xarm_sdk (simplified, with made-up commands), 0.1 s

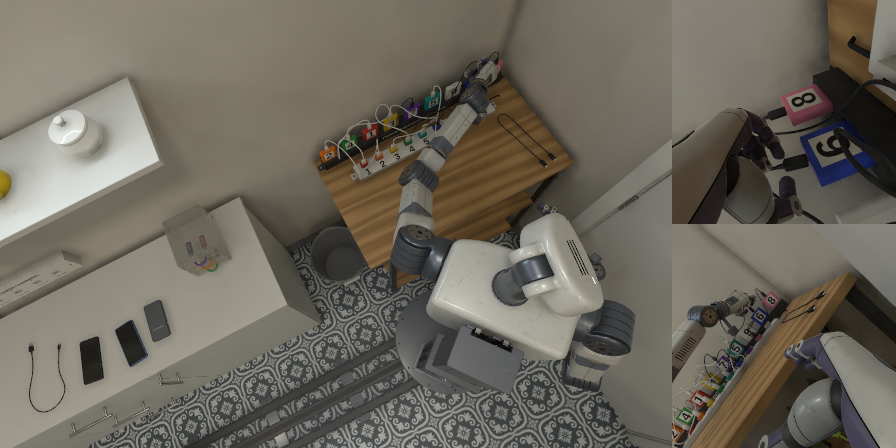R 417 -86 842, -3 100 2, 100 3 1, 96, tips 15 -12 123, 21 106 124, 4 106 125, -13 107 122, -28 104 102. L 842 297 946, 63 66 -41, -72 69 0, 10, tips 17 -29 107, 18 -65 108, 7 -44 74, -10 -41 65, -21 -39 59. Base. Camera -201 157 2256, 23 25 -94, 42 -90 -13
right.set_servo_cartesian([416.6, -86.3, 841.7, 33.8, -88.5, -121.8])
right.set_gripper_position(850)
right.move_thumb(15.0, -12.0, 123.1)
right.move_index(21.1, 105.7, 124.2)
right.move_middle(4.0, 106.3, 125.3)
right.move_ring(-12.5, 106.7, 121.6)
right.move_little(-28.1, 104.4, 102.2)
left.set_servo_cartesian([842.2, 296.7, 945.9, -179.8, 65.9, -133.7])
left.set_gripper_position(87)
left.move_thumb(17.0, -29.4, 106.8)
left.move_index(18.1, -64.7, 107.6)
left.move_middle(6.6, -43.7, 73.7)
left.move_ring(-10.2, -40.6, 65.0)
left.move_little(-21.3, -38.7, 58.6)
base.move(0.0, 0.0, 0.0)

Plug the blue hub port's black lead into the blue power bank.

right.set_servo_cartesian([416.5, -86.0, 841.5, 33.8, -88.5, -121.8])
left.set_servo_cartesian([842.0, 297.1, 950.3, -179.8, 63.7, -128.7])
left.set_gripper_position(90)
left.move_thumb(16.9, -29.1, 106.5)
left.move_index(18.1, -64.7, 107.5)
left.move_middle(6.7, -43.7, 73.8)
left.move_ring(-10.2, -40.6, 66.3)
left.move_little(-21.1, -38.8, 59.6)
base.move(0.1, -0.1, 0.0)
